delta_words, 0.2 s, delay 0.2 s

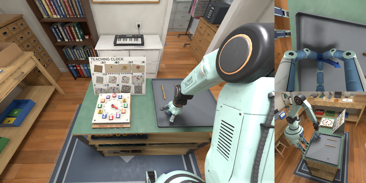R 231 662 341, 0 100 0, 34 0 94, 16, tips 0 -17 132, 14 7 131, -14 8 132. Base. Head 0 50. Camera 702, 0 77 64, 100 0 0

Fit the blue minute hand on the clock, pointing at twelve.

R left 68 up 67 away 10 ccw 3 close 15t500504497i492496495m507496496 E500500
